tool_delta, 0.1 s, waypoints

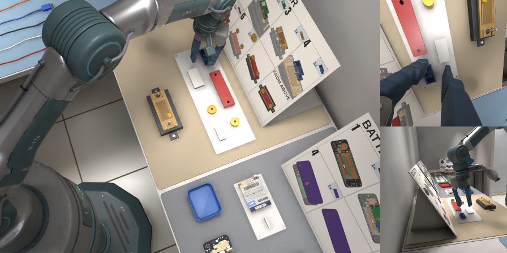R -1 966 562, -19 98 -7, -97 -17 15, 35. Camera 1033, -2 94 34, 100 2 0

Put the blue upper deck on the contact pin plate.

R470485515492502441500
